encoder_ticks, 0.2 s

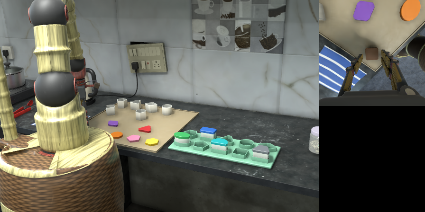R joints -37 14 42 96 0 28 -98, 426 302 51, 0 0 -100, -70 -71 0, 62. Torso joints 258. Camera -730 -866 709, 79 51 -35, 53 -85 -5
1623,2210,2522,3142,2049,2365,931,62,258

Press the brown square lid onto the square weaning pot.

1622,2216,2524,3139,2049,2361,932,62,258
